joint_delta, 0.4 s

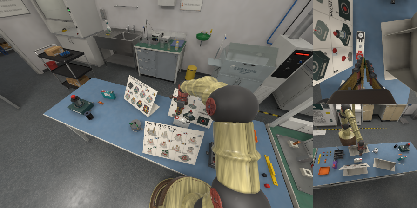R joints -14 15 28 85 -1 52 109, 612 146 214, 0 -1 -100, -100 7 0, 3. Torso joints 282. Base. Camera 55 211 922, 65 15 -75, 22 -97 0

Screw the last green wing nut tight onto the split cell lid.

R402525495475504501524497 B500500500
